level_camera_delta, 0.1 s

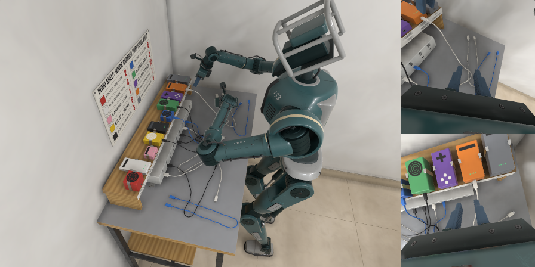R -33 850 1261, -41 90 11, 24 -1 97, 28. L 118 867 1093, -1 64 77, 100 0 1, 28. Base. Camera 1060, -1 71 71, 100 1 0

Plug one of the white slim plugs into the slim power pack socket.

R500500500 L499503491497508500500 B500500500
